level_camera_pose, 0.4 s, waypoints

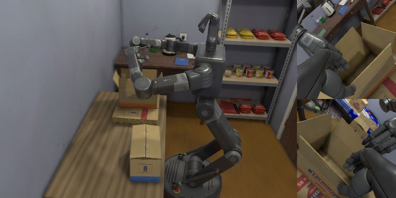R -50 755 1686, 0 100 0, 20 0 -98, 40, tips 15 19 124, 21 74 125, 4 74 125, -12 75 122, -27 77 109. L -52 717 1543, 0 100 0, -29 0 -96, 40, tips 15 -19 124, 21 -74 125, 4 -74 125, -12 -75 122, -27 -77 110. Base. Camera 1042, 1 51 86, 100 -3 0
R488689671500600500520500402040t500500500i500500500m500500500r500500500l500500500 L487679636500600500471500404040t500500500i500500500m500500500r500500500l500500500 B500500500

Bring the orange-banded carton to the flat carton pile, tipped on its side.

R488693673500600500520500402032t500505500i500496500m500495500r500495500l500495500 L484672624500600500471500404040t500500501i500500501m499500500
